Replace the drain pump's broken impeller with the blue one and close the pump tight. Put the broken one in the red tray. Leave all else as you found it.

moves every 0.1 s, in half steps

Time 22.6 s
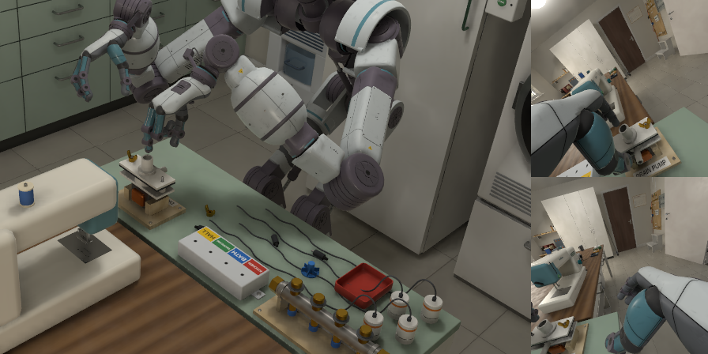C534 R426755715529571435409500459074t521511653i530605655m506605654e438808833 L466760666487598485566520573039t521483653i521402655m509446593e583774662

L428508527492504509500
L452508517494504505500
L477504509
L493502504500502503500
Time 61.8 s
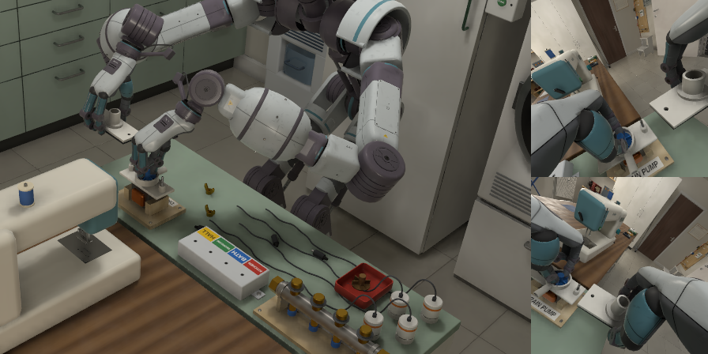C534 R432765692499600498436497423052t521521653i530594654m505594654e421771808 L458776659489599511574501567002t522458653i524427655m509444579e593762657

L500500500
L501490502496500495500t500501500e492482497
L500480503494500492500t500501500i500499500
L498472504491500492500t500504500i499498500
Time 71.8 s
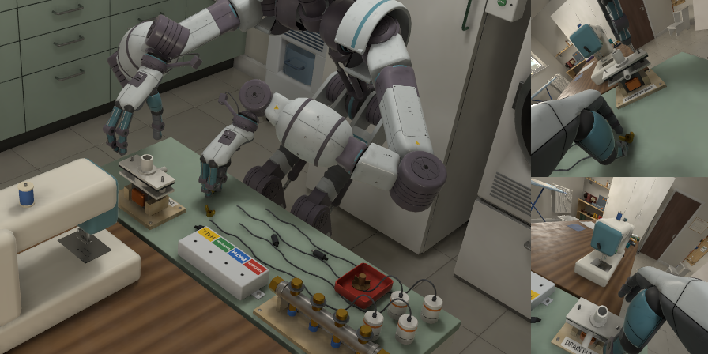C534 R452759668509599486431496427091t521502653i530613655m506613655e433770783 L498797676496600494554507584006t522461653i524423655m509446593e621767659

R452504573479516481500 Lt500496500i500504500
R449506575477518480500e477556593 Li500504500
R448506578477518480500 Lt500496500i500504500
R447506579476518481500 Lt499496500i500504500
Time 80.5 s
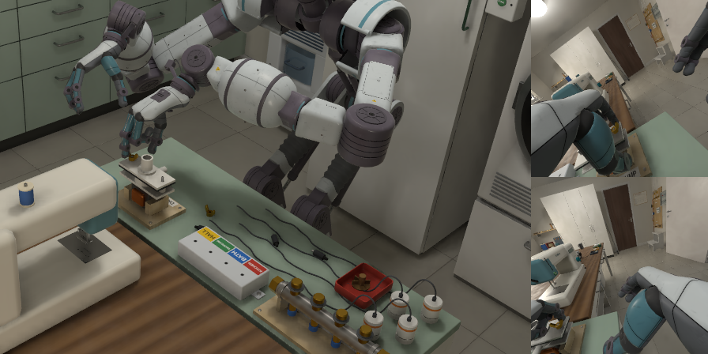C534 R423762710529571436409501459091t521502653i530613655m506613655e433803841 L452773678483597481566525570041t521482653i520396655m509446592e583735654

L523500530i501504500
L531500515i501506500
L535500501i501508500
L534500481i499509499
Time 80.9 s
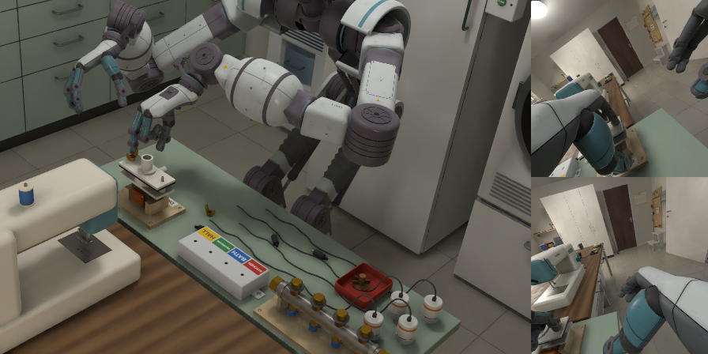C534 R423762711529571436409501459091t521502653i530613655m506613655e433803841 L457773681482597481567526570039t521483653i522401655m509446592e586735653

L525500468i499507499
L509502458
L495502457i499500500e516496497
L481502466i499497500e497494500
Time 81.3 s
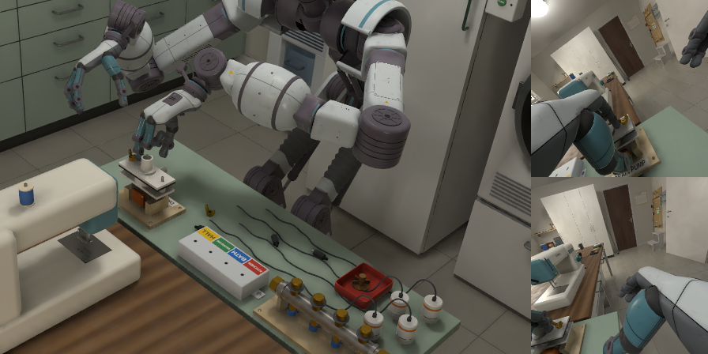C534 R423762711529571436409500459091t521502653i530613655m506613655e433803841 L459773673483597481567525570035t521483653i522408654m509446592e591735652

L475502477i499495501e486496502
L480500488i499494501
Li499494501
Li499495500
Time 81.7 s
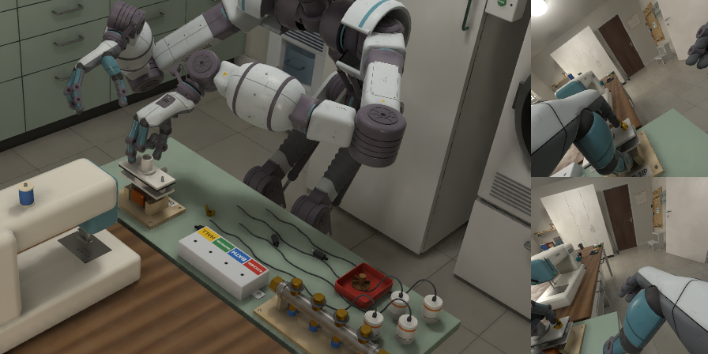C534 R423762711529571436409501459091t521502653i530613655m506613655e433803841 L455773671483597481567525570038t521482653i521403655m509446592e589734653

Li500496500
L498500501
L488500508
L477500517
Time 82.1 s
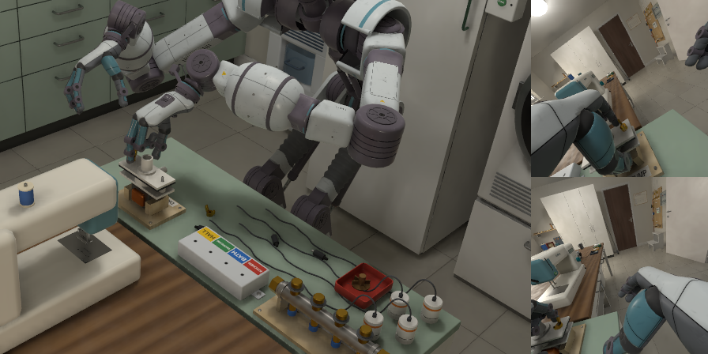C534 R423761711529571436409501459091t521502653i530613655m506613655e433803841 L455773671483597481566525570039t521482653i521400655m509446592e588734653

L477502528
L483502536
L498500538i501501499
L511500538i501503499e493496501
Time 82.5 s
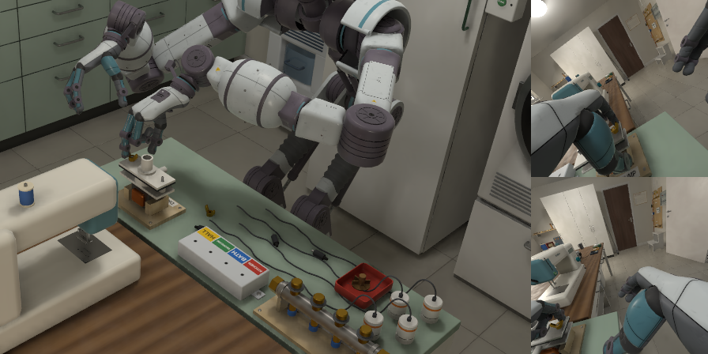C534 R423762710529571436409501459091t521502653i530613655m506613655e433803841 L452773678483597481566525570041t521483653i521397654m509446592e583735654

L522500529i501505500e510494497
L530500517i501507500
L534500500i501508500
L534500481i500507500
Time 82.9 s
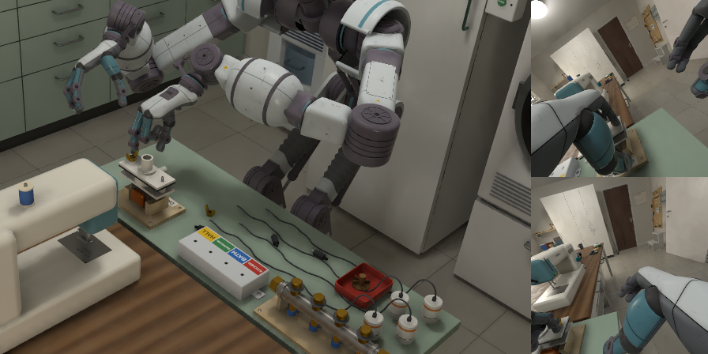C534 R423762711529571436409501459091t521502653i530613655m506613655e433803841 L456773681482597481567526570039t521483653i522401654m509446592e586735653

L522500468i499505500
L510502460
L493502458i498499500e516496497
L483502465i499497500e502494499
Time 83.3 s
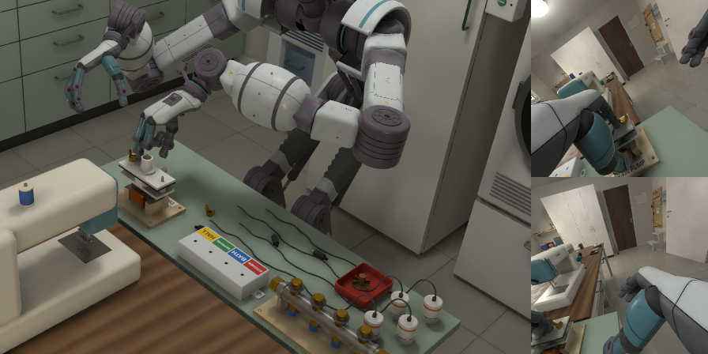C534 R423761711529571436409500459091t521502653i530613655m506613655e433803841 L458773673483597481567526570035t521482653i522408654m509446592e591735652

L472502479i499495500
L469502495i499494500
L469500513i499494500
L474500525500502500500i499494500
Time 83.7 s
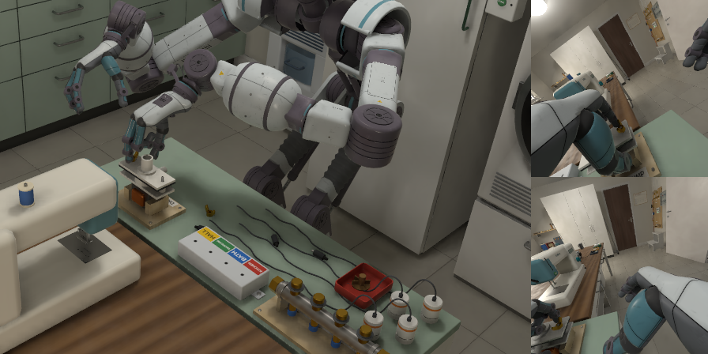C534 R423762710529571436409501459091t521502653i530613655m506613655e433803841 L453773672483597482566525570038t521482653i521403654m509446592e587735653

L486498533502508499500
L502498533503514497500
L517496530505518496500i500501501e523490496
L529496522505520496500i501504501
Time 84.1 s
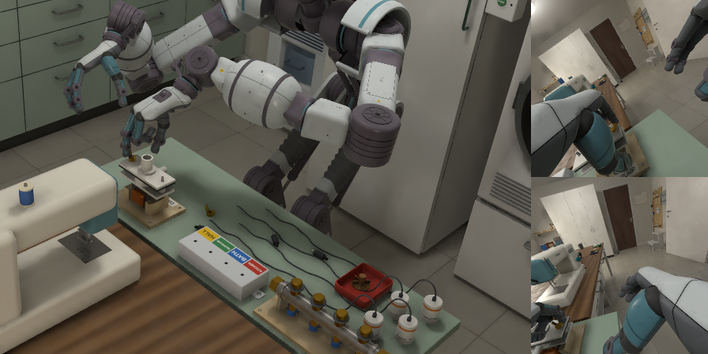C534 R423762711529571436409501459091t521502653i530613655m506613655e433803841 L454773679483598485574522564042t521483653i520394655m509446592e586734653

L536496509505520496500i501507500
L539498496505520496500i501509500
L536498474503520495500i500509500
L527498461505518493500i500507500
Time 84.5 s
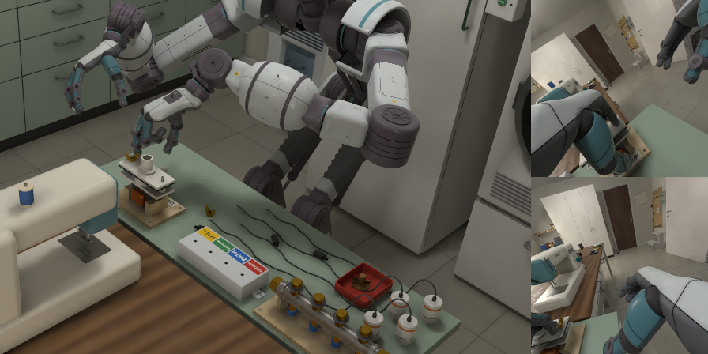C534 R423761711529571436409501459091t521502653i530613655m506613655e433803841 L460772678485598490583518553038t521483653i522403655m509446592e597734652

L509498453505518493500e540488497
L494498450505518496500
L481498456503518495500i499498499
L474500467503518495500i499496499
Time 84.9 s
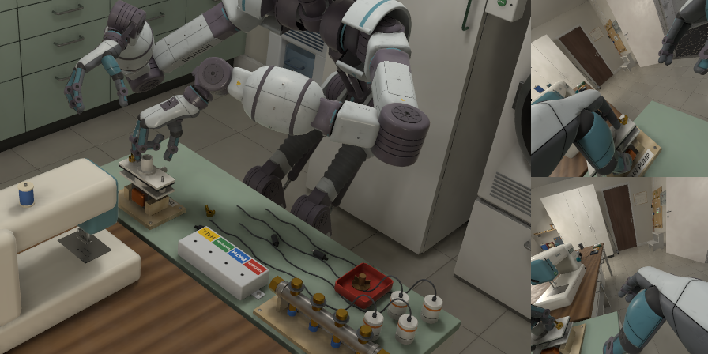C534 R423761711529571436409500459091t521502653i530613655m506613655e433803841 L459772669488599494590513542035t521483653i522409654m509446592e601732652

L469500485503518495500i499494500
L470500499503518495500i499492500
L476498515502518493500i499493501
L487498524502520493500i499494500
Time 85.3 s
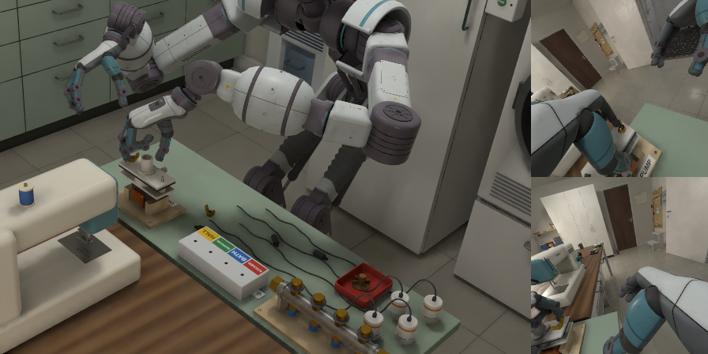C534 R423762710529571436409501459091t521502653i530613655m506613655e433803841 L455772669491600497594509531038t521482653i521403654m509446592e596731652

L500498521502526496500
L509498513500534500500i500499500e517498499
L515498508501538502500e523500499
L520498504501540502500i501503500e526504499
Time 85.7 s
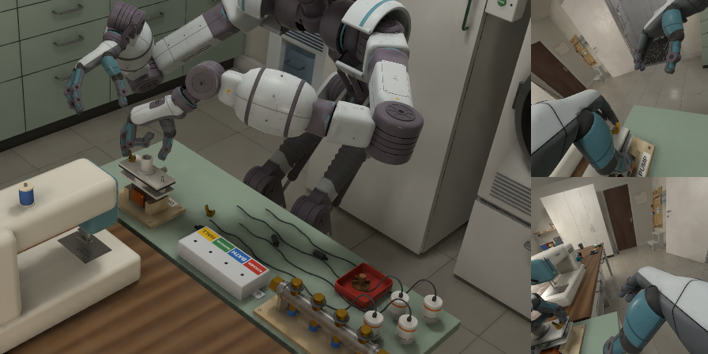C534 R423762711529571436409501459091t521502653i530613655m506613655e433803841 L456772672493600499599508507042t521483653i520395654m509446592e598731652

L520500499500540500500i501505500
L522500492500538500500i502508500
L522500486502538499500i502510500
L521500482502536499500i502512500
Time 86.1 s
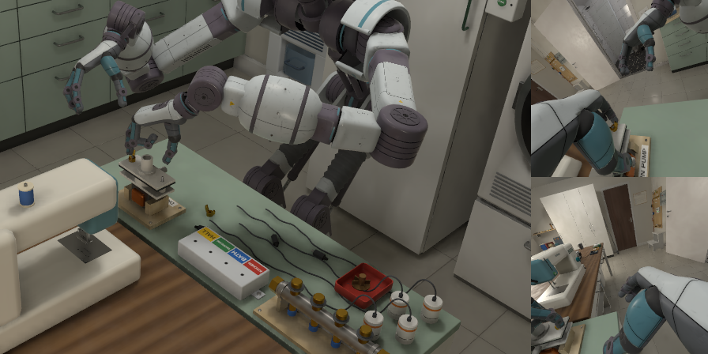C534 R423762711529571436409501459091t521502653i530613655m506613655e433803841 L459771671492600501598508480044t521483653i520391654m509446592e601733652

L518498484502524499500i502516500
L518496487i502519500
L516488491i503522500
L516476491i503524500
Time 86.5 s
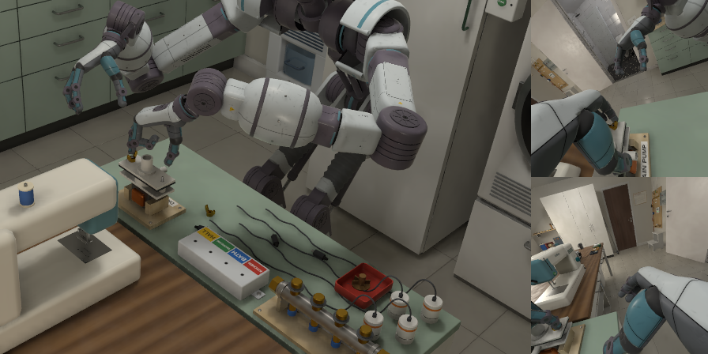C534 R422762711529571436409501459091t521502653i530613655m506613655e433803841 L460771669493600502596507473045t521483653i521389655m509446592e601734652

L512458492i502527499e507478499
L512448492i501529498e507474499
L512462492
Li499494500
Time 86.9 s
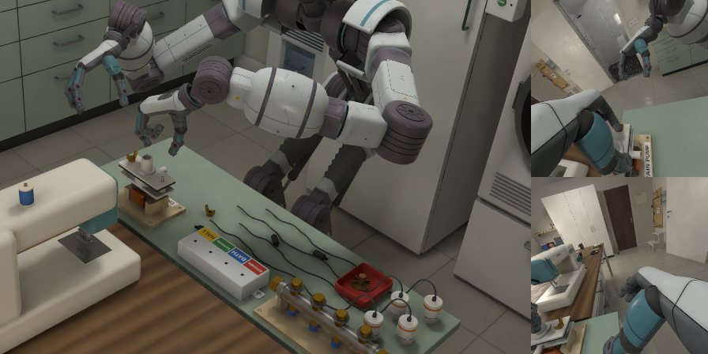C534 R424761710529571436409500459091t521502653i530613655m506613655e433803841 L463763668493600502596507473031t521483653i523417653m509446592e602730652

L497502500500500500500i498486501
L497502500i498486501
hold
Lt500497500i500502500
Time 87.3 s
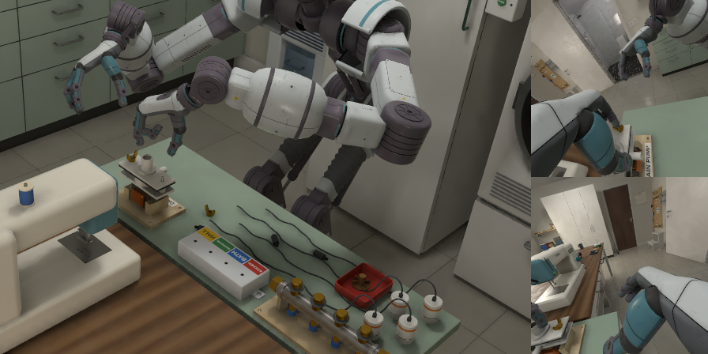C534 R423762711529571436409501459091t521502653i530613655m506613655e433803841 L462763668493600502596507473038t521482653i521403654m509446592e602730652

L504500499500494500500t500493500i501507500
L508500501500488500500t500490500i501510500
L515498503500478500500t500489500i501511500
L520496504500470500500t500490500i501510500
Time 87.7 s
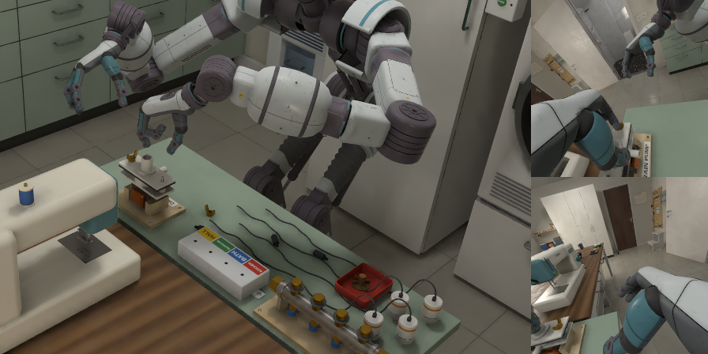C534 R423762711529571436409501459091t521502653i530613655m506613655e433803841 L464763668493600502598507484021t521471653i522414654m509446592e604730652

L525496505500466500500t500491500i500503500
L525498505500464500500t500498500i500503500e533482501
L527500504500462500500t500497500i500502500e535482501
L527498504500462500500t501493498i501508498m500500499
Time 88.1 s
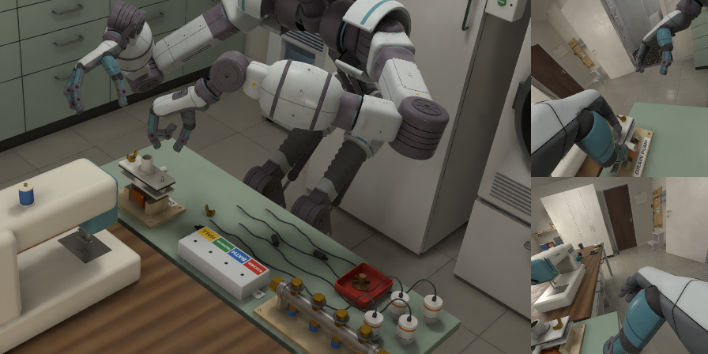C534 R423762711529571436409501459091t521502653i530613655m506613655e433803841 L470762669492600500599508510013t521466653i523419654m509446592e611726652

L525498505500464500500t501500500i500499500m500500501
L525498505500464500500t500498500i500501500
L528502502500462500500t501487497i502512497m500500498
L531508500500462500500t500501501i500498501m499500500
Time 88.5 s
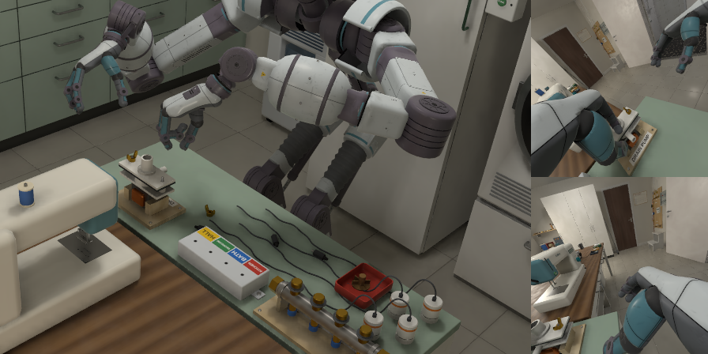C534 R423762711529571436409501459091t521502653i530613655m506613655e433803841 L475762669492600498593508536000t522457652i524427652m509446592e615725652

L536518493499464498500t499500500i500498501e515496503
L541530486499464498500t499508502i499493502m500500501e521500503
L548542480500462497500e531508502
L553556476502462499500e532520504
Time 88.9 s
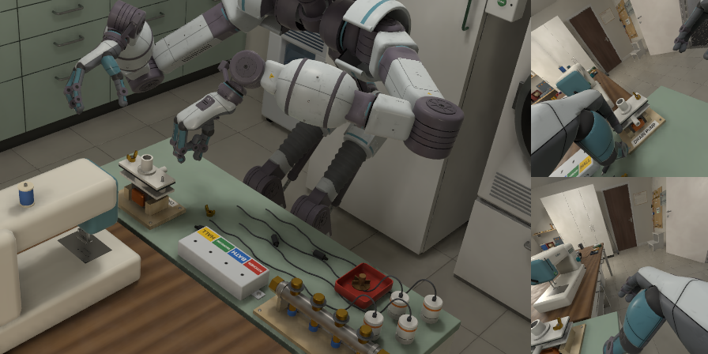C534 R423762711529571436409501459091t521502653i530613655m506613655e433803841 L484769666494600496580507560010t521463653i524420655m509446593e620726653

L556562470500462500500e536522506
L558564469499464498500
L555562472499466498500
L549556474500468497500
